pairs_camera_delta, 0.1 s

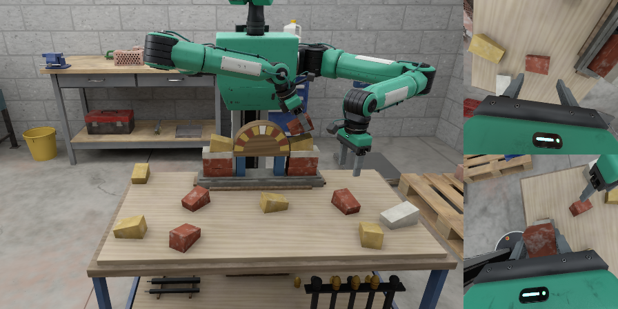R 255 -107 1193, 52 76 38, 4 43 -90, 52. L 369 38 1071, 0 90 43, -26 -42 87, 70. Base. Camera 661, 0 -90 -43

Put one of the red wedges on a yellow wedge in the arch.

R: position x=+0 y=+0 z=-1 grip=-10 | L: position x=+0 y=+0 z=+0 | base forward=+0 left=+0 turn_left=+0.0
